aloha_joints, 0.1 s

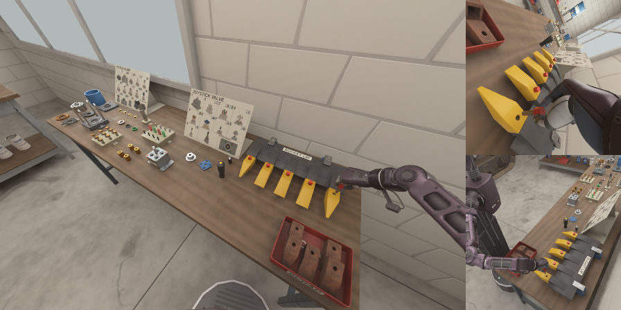R joints 53 60 -57 78 101 -54 -77, 553 -304 143, 33 -9 -94, 28 96 1, 5, tips 13 27 104, 13 52 106, 5 38 53, -8 36 48, -19 35 43. Torso joints 786. Base. Camera 131 16 649, 68 17 -71, 25 -97 0
[0.918, 1.046, -0.998, 1.367, 1.769, -0.937, -1.342, 0.07, 0.013, 0.027, 0.104, 0.013, 0.052, 0.106, 0.005, 0.038, 0.053, -0.008, 0.036, 0.048, -0.019, 0.035, 0.043, 0.786, 0.000, 0.000, 0.000]

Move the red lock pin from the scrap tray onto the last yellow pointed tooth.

[0.916, 1.006, -0.996, 1.293, 1.766, -0.935, -1.389, 0.00, 0.014, 0.036, 0.102, 0.014, 0.043, 0.103, 0.005, 0.038, 0.052, -0.008, 0.036, 0.047, -0.018, 0.035, 0.043, 0.786, 0.000, 0.000, 0.000]
